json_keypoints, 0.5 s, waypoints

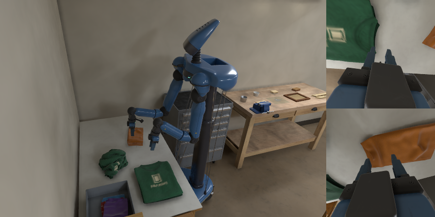R 518 -131 99, 0 0 -100, -18 -98 0, 60. L 406 188 162, 20 0 -98, 0 -100 0, 32. Base. Camera 669 1450 1206, -23 -85 -48, -97 25 3
{"right": {"points": [518.2, -130.6, 218.7, 525.4, -91.4, 98.8, 511.3, -169.8, 98.7]}, "left": {"points": [382.7, 188.0, 280.0, 406.4, 162.2, 162.4, 406.3, 213.8, 162.4]}, "base": [0.0, 0.0, 0.000]}

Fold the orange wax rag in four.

{"right": {"points": [543.3, -196.2, 251.7, 550.3, -157.3, 131.6, 536.1, -235.7, 131.8]}, "left": {"points": [382.8, 187.9, 279.9, 406.5, 162.1, 162.3, 406.5, 213.6, 162.3]}, "base": [0.1, -0.2, 0.000]}
